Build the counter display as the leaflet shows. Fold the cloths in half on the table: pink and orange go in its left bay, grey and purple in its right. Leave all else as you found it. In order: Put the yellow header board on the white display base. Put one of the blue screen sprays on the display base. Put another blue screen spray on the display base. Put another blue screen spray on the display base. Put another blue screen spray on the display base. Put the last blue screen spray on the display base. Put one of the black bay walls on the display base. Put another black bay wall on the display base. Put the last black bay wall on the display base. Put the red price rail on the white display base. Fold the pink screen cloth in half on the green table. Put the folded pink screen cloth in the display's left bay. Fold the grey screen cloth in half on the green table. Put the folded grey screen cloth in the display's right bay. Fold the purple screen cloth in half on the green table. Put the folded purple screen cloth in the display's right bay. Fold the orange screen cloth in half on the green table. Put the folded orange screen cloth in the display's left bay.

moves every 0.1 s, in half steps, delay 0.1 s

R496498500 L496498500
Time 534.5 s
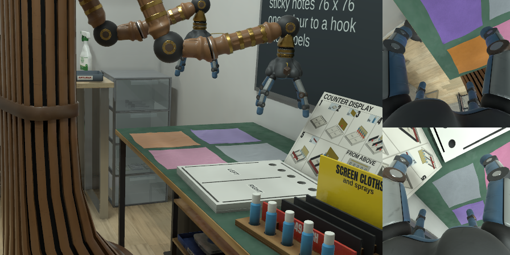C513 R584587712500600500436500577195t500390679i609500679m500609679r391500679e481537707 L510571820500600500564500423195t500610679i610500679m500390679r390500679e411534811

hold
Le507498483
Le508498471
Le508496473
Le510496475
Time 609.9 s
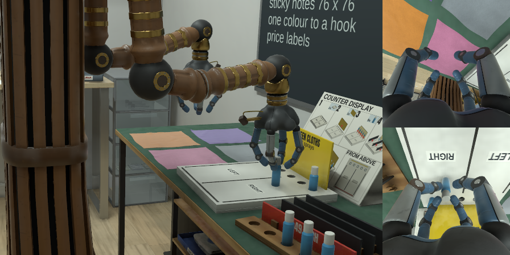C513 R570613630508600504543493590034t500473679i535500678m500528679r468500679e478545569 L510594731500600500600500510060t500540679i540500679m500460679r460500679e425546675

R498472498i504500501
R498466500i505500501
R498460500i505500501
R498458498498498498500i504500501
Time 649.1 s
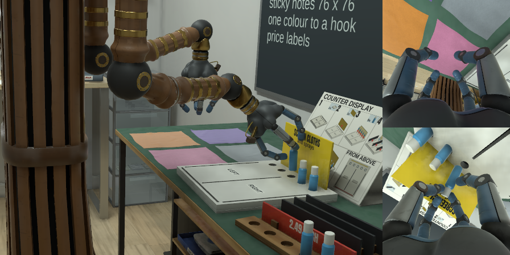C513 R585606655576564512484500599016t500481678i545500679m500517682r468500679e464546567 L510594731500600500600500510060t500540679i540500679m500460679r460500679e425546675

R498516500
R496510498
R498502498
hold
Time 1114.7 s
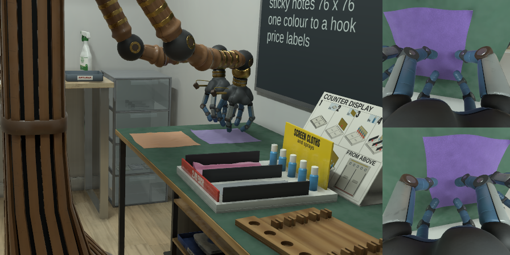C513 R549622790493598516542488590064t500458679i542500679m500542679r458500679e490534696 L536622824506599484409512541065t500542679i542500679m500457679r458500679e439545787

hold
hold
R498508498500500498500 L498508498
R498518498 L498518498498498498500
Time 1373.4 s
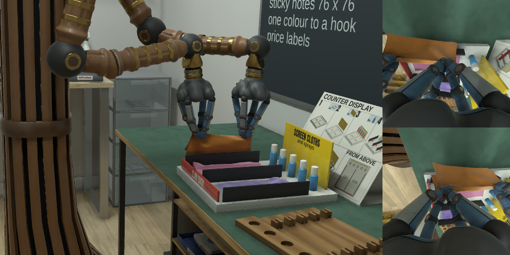C513 R511604672514599496588485456001t500491682i509500683m497511684r488502682e414541618 L551604685491599488545514588000t500510683i511501684m501491683r489497684e464526740

R512516469492502495500e507500492 L510516469490502497500t500472483i462499476m499535477r539503476
R510518471492500495500 L510518469490500497500t500470482i460499474m499537475r542503474
R508520469492500497500 L510518469492500495500
R510518469492502497500 L510518469492500495500
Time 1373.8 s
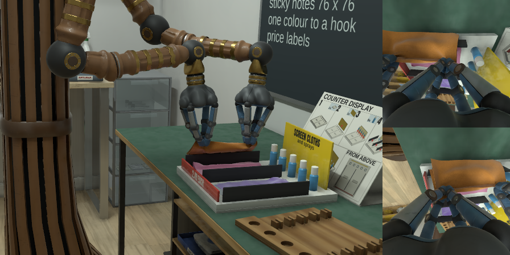C513 R514608665516598490588481456001t500490682i509500683m497511684r488502682e414541617 L554608677492598482546519587000t500509683i510501684m501491683r490497684e467524737

R510520471492500497500 L510518471490500495500
R508522471492500497500 L508520471492500495500
R508520475492500495500 L506520474494500498500
R508518479494500498500 L506518478494500498500
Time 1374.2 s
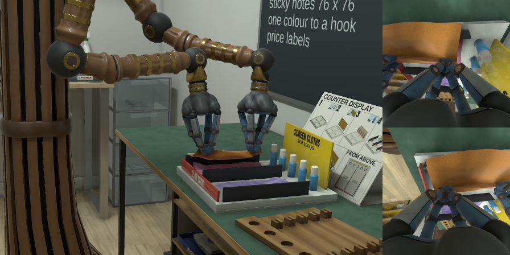C513 R517613658518597484587477457001t500490682i509499683m497511684r488502682e414541617 L557613670494597477547523585000t500510683i510501684m502491683r490497684e469522733

R505516482496500498500 L505516484
R503512488496500498500 L503512488496500498500
R501510490 L501508490
R500506494 L500506494t500476486i468499481m498529481r533503481
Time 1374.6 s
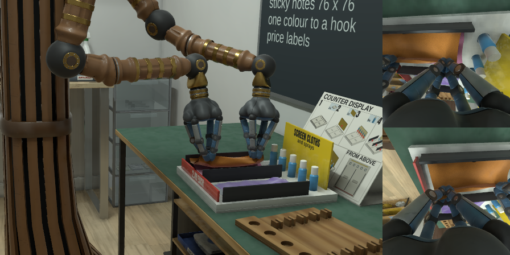C513 R518617654519596481587475458001t500490682i509499683m497511684r488502682e414541616 L558617666495596474547525584000t500510683i510501684m502491683r490497684e472519730

L500502498498498498500t500482491i477499488m498521489r524503488
hold
hold
hold
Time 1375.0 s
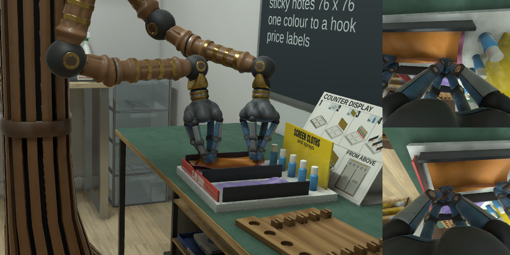C513 R519617653519596481587475458001t500490682i509499683m497511684r488502682e414541616 L559617666496596473547525585000t500510684i511501684m501491683r489497684e472519730

hold
R500502498 L498500498
R502506494 L500504496
R503510492 L505510492502500500500
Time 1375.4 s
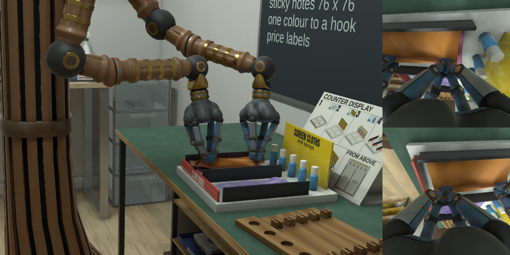C513 R519618653519596481587475458001t500490682i509499683m497511684r488502682e414541616 L559618665496596473547525585000t500510684i511501684m501491683r489497684e472519729

R503514490502500500500 L505514490
R505516488 L503514488t500480490i474499487m499523487r526503487
R505516490 L503514490502500500500t500478488i471499484m499526485r529503484
R502512494 L502510494t500481491i476499488m499521489r524503488
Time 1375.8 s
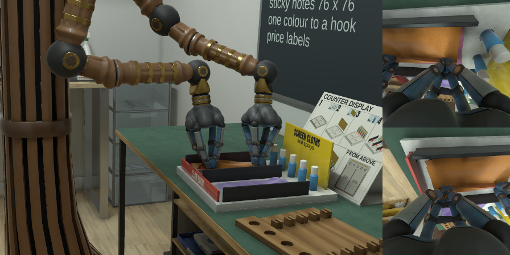C513 R521621650519597482587475457001t500490682i509499683m497511684r488502682e415541617 L560622663495597474547525585000t500510683i511501684m501491683r489497684e476515725

R498508496 L500504496t500480490i475499487m499523487r526504486
R498502498502500500500 L496502500t500481490i477499488m499522488r525504487
hold
R498498502
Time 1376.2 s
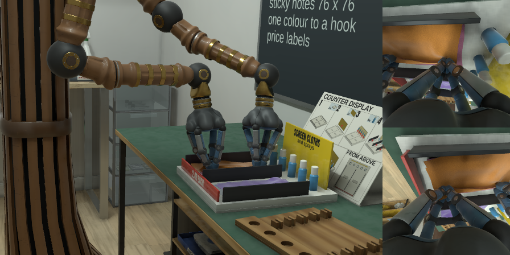C513 R521623649518597483587476457001t500490682i509499683m497511684r488502682e415541617 L561623662495597475547524585000t500510683i510501684m501490683r488496684e479512722

hold
Rt500527482i460501475m503461474 Lt500482491m499522489r525504488
R500498502t500518488i474501486m503472482r526498483 L496498500t500488493i485499492m499514492r517504491
R502498502t500501494i494501493m503494491r505498493 L494496500t500497494i503499499m499498497r498503498
R502498502t500490498i505501494m503510496r492499497 L492496499t500510496i508499495m499487498r493503495
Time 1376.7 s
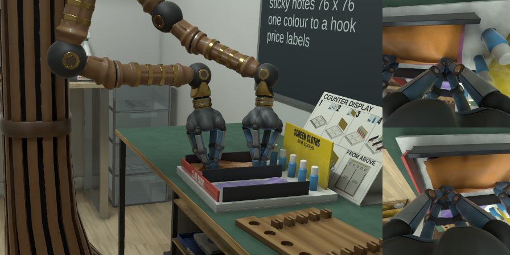C513 R521623650518597483587476457001t500490682i509499683m497511684r487501682e415541617 L561623662495597475547524585000t500511684i510501684m501491683r489497684e478512722

R502498502t500488499i508501494m503516499r489499498 Lt500510496i505498494m499485498r490502493
R502496502t500486499i521501498m503513497r489500499 L492496499t500515499i514499499m499487498r485502494
R500494500t500495499i514500500m501507499r494500501 L492492497t500506499i509499500m500494498r490501499
R500490498498500500500i506500501m500500499r499500501 L494490498498500500500t500501499r496500501
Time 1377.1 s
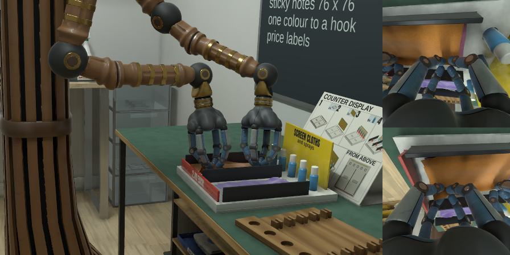C513 R522623650518597483587476457026t500477680i518500678m500523680r478500678e416541617 L560623662496597475547524585023t500522679i517500679m500479680r480500677e477513722

R498486494496500498500t500502500i498500500 L496486496496500500500
R498480494494500498500 L496480494496500498500r502500501
R496476496t500501499r502500499 L496476496496500498500t500499500
R496472498t500505498i495500497m500494497r507500497 L496472498
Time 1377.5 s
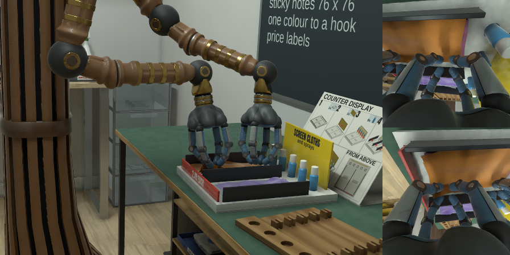C513 R522620649519596480587474458027t500477679i524500679m500524679r477500679e415541617 L560620660496596473547525585026t500524679i523500679m500478679r476500679e475515724

R494470500t500500501i499500500m500499500r500499500 L494468502
R494464506502500500500t500499501r498500501 L494462506504500502500
R493456512506500502500i502500502 L491456511508500505500
R491450519512500505500 L491448519512502505500
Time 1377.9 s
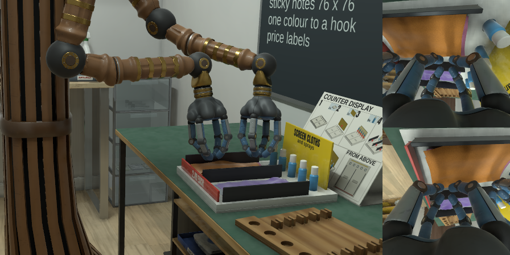C513 R522613649519596481587474458023t500478679i522500678m500521678r479500678e414541617 L559613660496596473547525585025t500523679i523500679m500478679r477500679e473518727

R488446525516500505500 L488448525516502505500
R488448527516500505500 L486450527518500505500
R488456525516500505500 L486456527516500507500
R490466521514500505500 L490466523514500507500
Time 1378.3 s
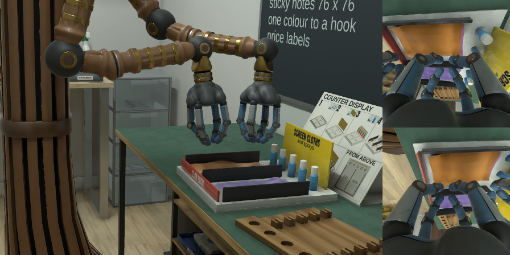C513 R520602654516598491588481456025t500477679i523500679m500522679r477500679e413541617 L557602665493598484546517587025t500523679i523500679m500478679r477500679e472519730

R491478517510500505500 L493474516510500505500
R495488510 L493486508506500502500
hold
R498498502
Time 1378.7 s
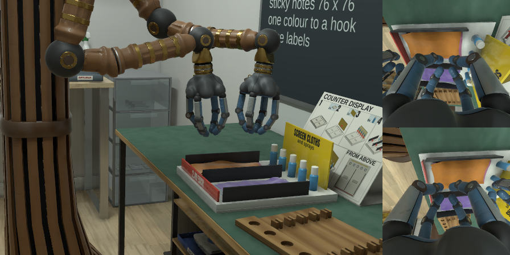C513 R518597658514599498588487454025t500477679i523500679m500522679r477500679e413541618 L556597669490599491546512588025t500523679i523500679m500478679r477500679e474518730

hold
L498498502
hold
R496498504502500500500t500495500i505500500m500506500r495500500 L496496506t500506500i506500500m500494500r494500500
R491496511502498500500t500489500i511500500m500512500r489500500 L491494513502498500500t500511500i511500500m500488500r489500500
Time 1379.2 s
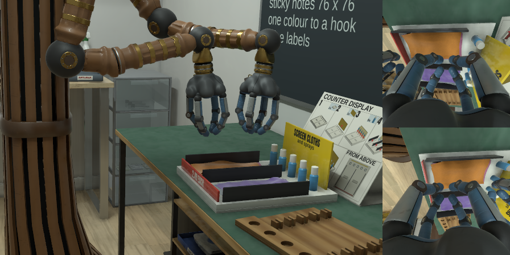C513 R518597658513599499588488454025t500477679i523500679m500522679r477500679e414541618 L556597669490599491546512588026t500523679i523500679m500477679r477500679e474518730

R487492519502496500500t500485500i516500500m500516500r484500500 L486494525502496502500t500516500i516500500m500484500r484500500
R484490527504494500500t500483500i518500500m500518501r482500500 L483492537502494502500t500517500i518500500m500482500r482500500
R479488533504492500500t500483500i518500500m500518501r481500500 L480488549504492502500t500517500i519500500m500481500r481500500
R475488538504488500500t500482500i518500500m500519500r481500500 L476486556506488504500t500517500i519500500m500481500r481500500
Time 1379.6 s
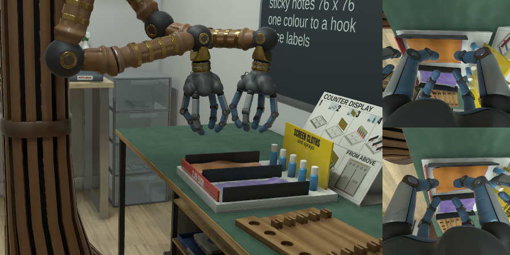C513 R516595662513599502590489457062t500459679i540500679m500540679r460500679e413541618 L553595676489599493542511590063t500542679i540500679m500460678r459500679e471521733

R473488542506482500500t500484500i517500500m500517500r483500500 L469488566504484504500t500515500i516500500m500484500r484500500
R471488544504478498500 L462488575502478504500
R469490542502474498500 L460490581502474504500
R469492536502470498500 L458492579500472504500
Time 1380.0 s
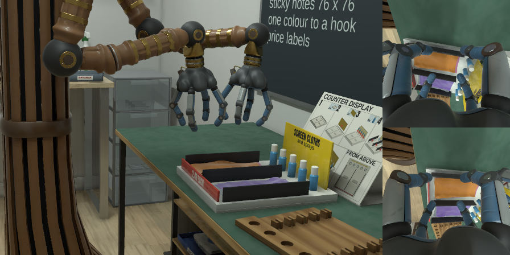C513 R510593672513599506595489471098t500441679i559500679m500559679r441500679e412540616 L547593691488599493528510595098t500559679i558500679m500442679r441500679e463527741

R476494526502468498500 L458496575500468504500
R480494521502468498500 L459496567500468504500
R483494517502470498500 L459496563500468502500
R487496515502470500500 L459496559500468502500
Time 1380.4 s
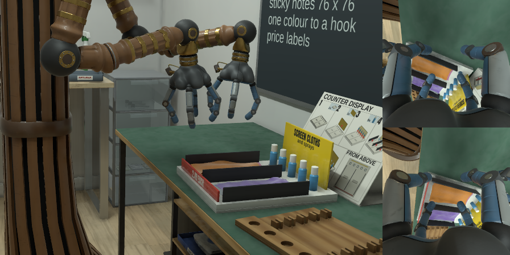C513 R505592678512599511599488494100t500440679i560500679m500560679r440500679e411539613 L538591707489599489505512599099t500560679i559500679m500441678r441500679e449535747

R489496515502468500500 L456498555500468504500
R489496515502468500500 L456498555500468502500
R491496513500468498500e517504489 L454498553500470502500
R493498514500468500500 L452498551502470502500
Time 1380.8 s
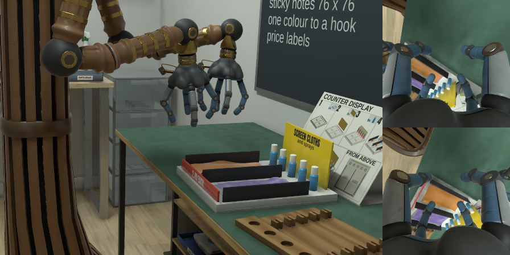C513 R503591681509598515597487522100t500440679i560500679m500560679r440500679e414540610 L528591721491598485477513596099t500560679i559500679m500441678r440500679e433541748

R493498512500468500500 L452500549502468502500
R495498512500470500500 L450500546500468502500
R495498514500470500500 L447498544500470500500
R497498514500468500500 L447498542502470500500
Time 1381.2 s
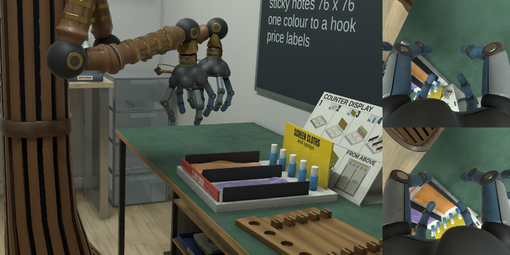C513 R502591684506598516590488542100t500440679i560500679m500560679r440500679e416540610 L519591730495598483456513589099t500560679i559500679m500441678r440500679e423544747

R499498512500468500500 L447500538502468502500
R501500512500468500500 L445500534500468502500
R501500514500468500500 L446500530500468500500
R503498516500470500500 L446498528502468500500
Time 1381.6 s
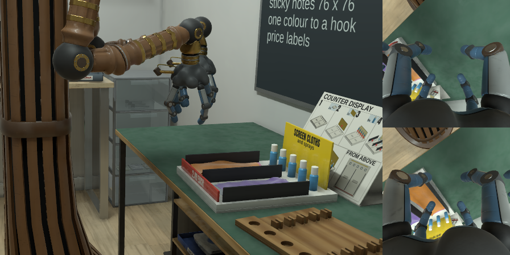C513 R502591687502598517576488563100t500440679i560500679m500560679r440500679e421542611 L507591739499598482436513576099t500560679i559500679m500441678r440500679e409545743

R507498517500470500500 L444498526502470502500
R507498519500468500500 L446498522500470502500
R507498519500470500500 L451500516500470500500
R507498517500474500500 L457500511502474500500
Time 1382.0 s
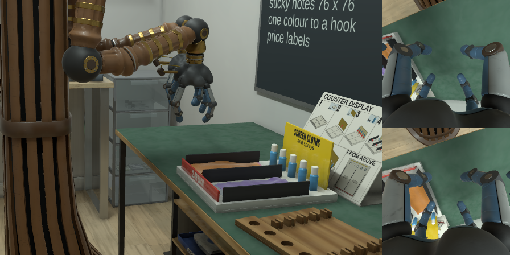C513 R504590691498598517559488580100t500440679i560500679m500560679r440500679e426543614 L496590744503598482420513558099t500560679i559500679m500441678r440500679e396545738

R507498517500478500500 L463498507502478502500
R505498512500482500500 L472498504500482502500
R505498510500486500500 L478500502500486500500
R503500508500490500500 L482500501500490500500
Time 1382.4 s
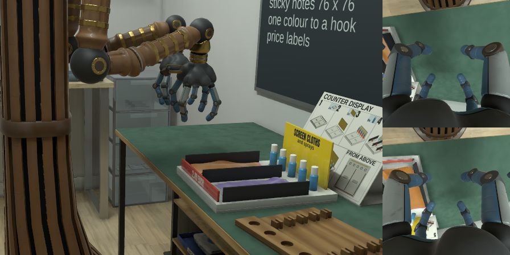C513 R506590694495598516545488588100t500440679i560500679m500560679r440500679e431544617 L489590746505598483411512544099t500560679i559500679m500441678r440500679e387544734

R500500504500494500500 L488500499500494500500
hold
hold
R500498500 L498498500
hold
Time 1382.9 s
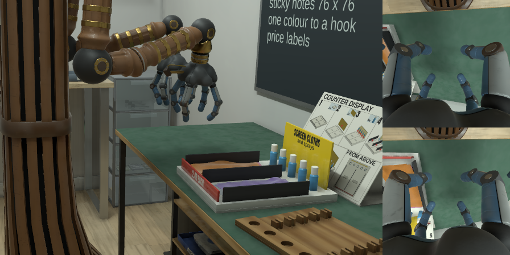C513 R506590695494598516542488590100t500440679i560500679m500560679r440500679e433545618 L487590746506598484409512541099t500560679i559500679m500441678r440500679e384544732

hold
hold
hold
hold
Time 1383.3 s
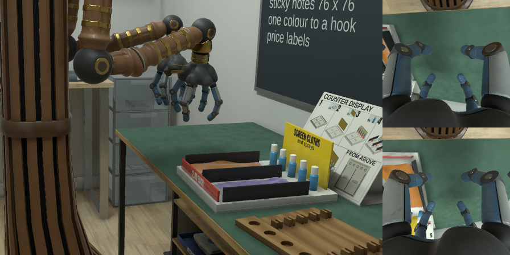C513 R506590695494598516542488590100t500440679i560500679m500560679r440500679e433545619 L487590746506598484409512541099t500560679i559500679m500441678r440500679e384544732

hold
hold
hold
hold
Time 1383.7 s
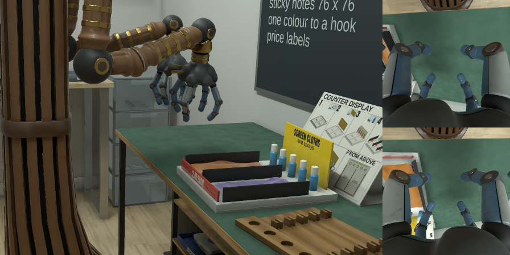C513 R506590695494598516542488590100t500440679i560500679m500560679r440500679e433545619 L487590746506598484409512541099t500560679i559500679m500441678r440500679e384544732

done
